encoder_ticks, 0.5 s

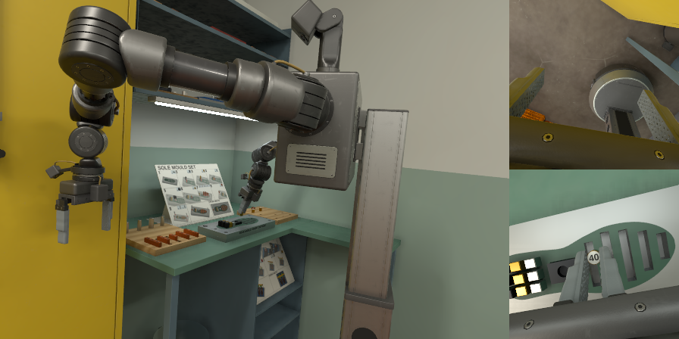R joints 83 69 -116 122 -50 -40 -31, 437 -439 88, 39 -11 -91, -28 -96 0, 14. L joints 102 45 -119 99 -68 5 143, 519 362 170, 0 0 -100, 0 -100 0, 110. Torso joints 869. Base. Camera -79 934 409, 32 -94 -9, -94 -33 8
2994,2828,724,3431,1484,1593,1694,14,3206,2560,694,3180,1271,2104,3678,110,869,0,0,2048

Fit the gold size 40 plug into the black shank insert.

2994,2720,696,3458,1429,1539,1849,0,3207,2560,695,3181,1270,2104,3680,110,869,0,0,2048
